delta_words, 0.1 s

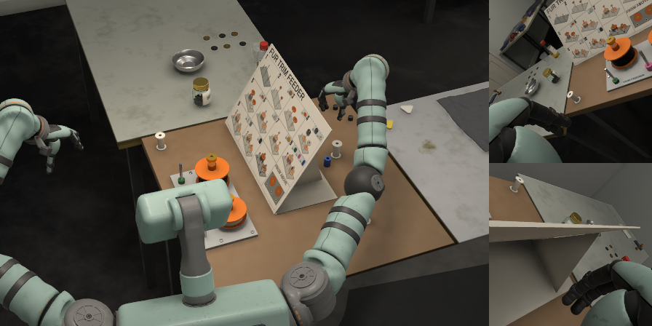R 233 1232 1523, 0 100 0, -68 0 74, 42, tips 13 12 105, 18 66 105, 4 67 105. L -423 1176 1280, 0 100 -1, -54 -1 -84, 81, tips 13 11 103, 18 -89 104, 4 -89 106. Base. Camera 1428, 0 68 73, 100 0 0

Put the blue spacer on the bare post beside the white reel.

R right 2 down 55 tipaway 0 close 1t500500500m500500500 L right 0t500500500i500501500m500500500 B500500500
